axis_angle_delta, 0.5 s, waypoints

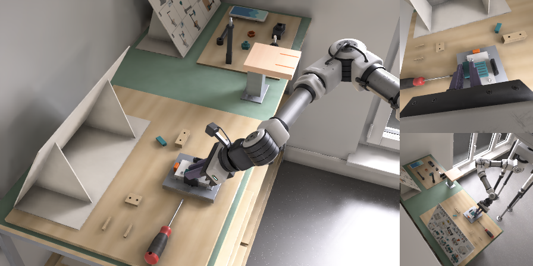R 797 71 927, 75 -1 -66, -1 -100 0, 14. Base. Camera 500 813 1841, 25 -67 -70, -94 -34 0

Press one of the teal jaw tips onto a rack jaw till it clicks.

position: 0.0 0.0 -1.0; rotation: -0.34 0.94 -0.02 0.5; gripper: 0.0
base: 0.0 0.0 0.0
